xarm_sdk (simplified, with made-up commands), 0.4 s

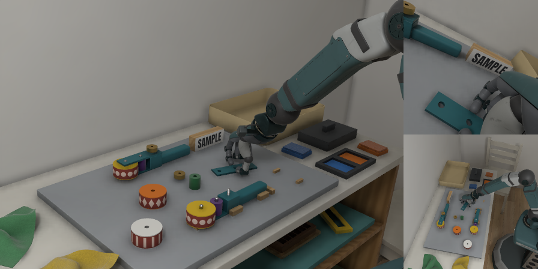R 598 80 837, 2 17 -99, 99 -12 0, 16, tips 17 25 107, 18 67 108, 6 45 62. Camera -310 691 1400, 80 -45 -40, -47 -88 4
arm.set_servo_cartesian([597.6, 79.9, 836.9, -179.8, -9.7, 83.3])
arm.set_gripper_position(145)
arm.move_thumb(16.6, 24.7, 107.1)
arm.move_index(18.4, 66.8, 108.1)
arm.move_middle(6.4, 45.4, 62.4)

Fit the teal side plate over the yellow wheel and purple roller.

arm.set_servo_cartesian([597.7, 79.8, 843.8, -179.7, -9.7, 83.4])
arm.set_gripper_position(8)
arm.move_thumb(17.9, 37.8, 102.0)
arm.move_index(20.4, 52.1, 101.1)
arm.move_middle(6.4, 45.4, 62.3)
